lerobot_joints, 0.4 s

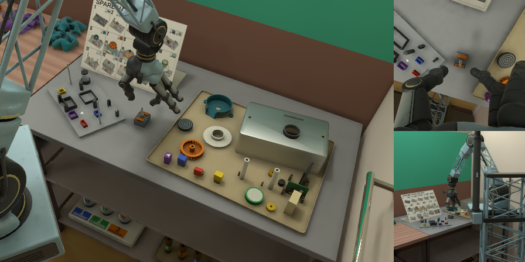R joints -32 31 2 115 7 34 65, 533 353 965, -5 8 -100, 80 -59 -8, 51, tips 0 -38 176, 30 122 159, 0 36 178, -30 124 157. Torso joints 552. Base. Camera 196 -561 1823, 37 59 -72, 89 -44 9
{"j1.pos": -32.4, "j2.pos": 30.9, "j3.pos": 2.4, "j4.pos": 114.9, "j5.pos": 7.0, "j6.pos": 34.0, "j7.pos": 65.1, "grip.pos": 33, "thumb_x.pos": 0.0, "thumb_y.pos": -38.1, "thumb_z.pos": 176.2, "index_x.pos": 30.3, "index_y.pos": 122.3, "index_z.pos": 159.2, "middle_x.pos": 0.0, "middle_y.pos": 35.9, "middle_z.pos": 178.0, "ring_x.pos": -30.3, "ring_y.pos": 124.2, "ring_z.pos": 157.1, "t1.pos": 551.5, "forward.pos": 0.0, "left.pos": 0.0, "turn_left.pos": 0.0}

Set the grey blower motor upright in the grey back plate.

{"j1.pos": -42.6, "j2.pos": 31.3, "j3.pos": -6.0, "j4.pos": 115.0, "j5.pos": 3.0, "j6.pos": 33.5, "j7.pos": 81.0, "grip.pos": 33, "thumb_x.pos": 0.0, "thumb_y.pos": -38.5, "thumb_z.pos": 175.5, "index_x.pos": 30.3, "index_y.pos": 125.5, "index_z.pos": 155.9, "middle_x.pos": 0.0, "middle_y.pos": 36.3, "middle_z.pos": 178.1, "ring_x.pos": -30.3, "ring_y.pos": 124.6, "ring_z.pos": 156.7, "t1.pos": 551.5, "forward.pos": -0.1, "left.pos": 0.0, "turn_left.pos": 0.0}
